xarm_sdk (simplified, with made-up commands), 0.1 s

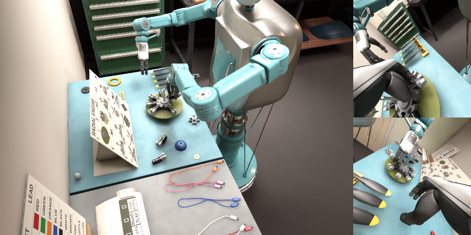R 455 -241 112, 0 0 -100, 26 97 0, 52, tips 15 13 124, 21 80 126, 4 80 125. L 353 -36 76, -3 11 -99, -18 98 12, 19, tips 14 -31 124, 21 -64 125, 4 -64 125. Base. Camera 627 930 962, -20 -66 -72, -96 27 2
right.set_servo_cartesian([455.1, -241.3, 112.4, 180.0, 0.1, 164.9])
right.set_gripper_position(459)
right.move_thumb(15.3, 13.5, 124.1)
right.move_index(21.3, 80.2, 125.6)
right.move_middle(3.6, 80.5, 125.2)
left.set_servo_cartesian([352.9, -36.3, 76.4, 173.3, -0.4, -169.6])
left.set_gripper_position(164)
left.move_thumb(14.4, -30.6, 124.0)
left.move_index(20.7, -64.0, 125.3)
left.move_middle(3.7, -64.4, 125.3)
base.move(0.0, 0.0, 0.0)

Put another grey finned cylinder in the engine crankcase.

right.move_thumb(15.2, 13.9, 124.0)
right.move_index(21.2, 80.8, 125.8)
right.move_middle(3.6, 79.8, 125.1)
left.set_servo_cartesian([352.7, -36.9, 72.8, 173.6, -0.8, -169.6])
left.set_gripper_position(32)
left.move_thumb(16.3, -55.7, 115.1)
left.move_index(20.2, -47.2, 119.4)
left.move_middle(4.1, -54.6, 121.4)
base.move(-0.1, -0.1, 0.0)
